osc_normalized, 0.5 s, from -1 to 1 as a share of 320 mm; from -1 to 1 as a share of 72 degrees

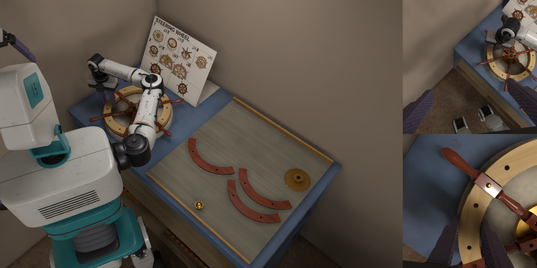R 568 -215 62, 0 0 -100, -59 -81 0, 35. L 417 52 529, 27 -25 -93, -23 -95 19, 128. Base. Camera -639 -185 1311, 55 -24 -80, -39 -92 0

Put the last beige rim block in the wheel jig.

[0.000, -0.001, -0.006, 0.000, -0.001, 0.000, 0.21, 0.000, 0.000, 0.000, 0.000, 0.000, 0.000, -1.00, 0.000, 0.000, 0.000]
